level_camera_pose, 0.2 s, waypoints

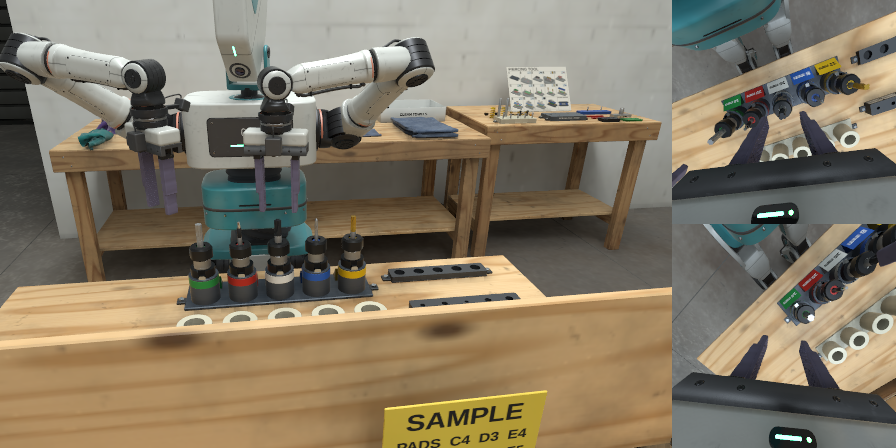R -362 371 973, 0 100 0, 76 0 -65, 59. L -121 386 1008, 0 100 0, 100 0 -5, 58. Base. Camera 611, 0 39 92, 100 -1 0
R409593493500600500576500435059 L470596502500600500600500495058 B500500500

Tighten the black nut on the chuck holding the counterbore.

R410593493500600500576500435059 L478592503500600500600500495058
